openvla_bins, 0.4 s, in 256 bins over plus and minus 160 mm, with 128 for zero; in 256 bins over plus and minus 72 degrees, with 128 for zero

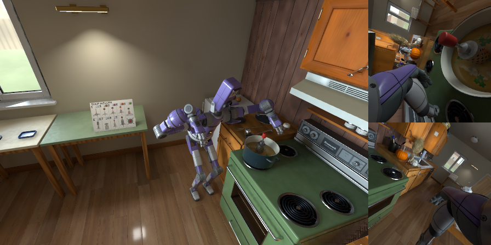R 112 122 1172, 6 92 39, 43 33 -84, 96, tips 15 -12 123, 21 106 124, 4 106 125, -13 107 122. L 737 62 1392, 51 65 56, -17 -57 81, 55, tips 15 -12 124, 24 -81 125, 6 -82 125, -10 -40 66. Base. Camera 1039, 2 -85 -53

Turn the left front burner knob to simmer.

128 128 128 128 128 128 255 128 128 128 128 128 128 128 128 128 128 128 128 181 134 165 139 141 107 145 128 128 128 128 128 128 128 128 128 128 128 128 128 128 128
